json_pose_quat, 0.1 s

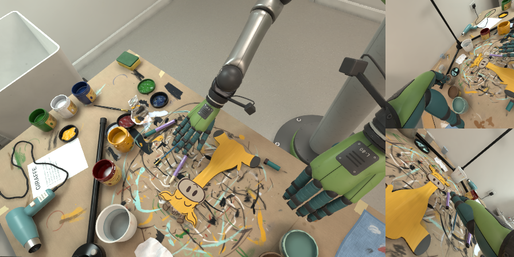R 690 105 798, 21 -6 -97, 81 57 14, 28, tips 54 104 74, 26 140 101, 5 154 102, -17 145 98, -40 121 88. L 504 393 1044, 0 0 -100, -95 -32 0, 96, tips 15 12 123, 21 -106 124, 4 -106 125, -13 -107 122, -28 -104 102. Camera 686 489 1492, 3 -52 -86, -97 19 -15
{"right": {"position": [0.690, 0.105, 0.798], "rotation": [0.110, 0.464, 0.879, 0.022], "gripper": 0.028, "thumb": [0.054, 0.104, 0.074], "index": [0.026, 0.140, 0.101], "middle": [0.005, 0.154, 0.102], "ring": [-0.017, 0.145, 0.098], "little": [-0.040, 0.121, 0.088]}, "left": {"position": [0.504, 0.393, 1.044], "rotation": [0.000, 0.812, -0.583, 0.000], "gripper": 0.096, "thumb": [0.015, 0.012, 0.123], "index": [0.021, -0.106, 0.124], "middle": [0.004, -0.106, 0.125], "ring": [-0.013, -0.107, 0.122], "little": [-0.028, -0.104, 0.102]}}

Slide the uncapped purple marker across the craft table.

{"right": {"position": [0.689, 0.106, 0.781], "rotation": [0.089, 0.473, 0.876, 0.034], "thumb": [0.056, 0.104, 0.074], "index": [0.027, 0.143, 0.098], "little": [-0.040, 0.123, 0.085]}}
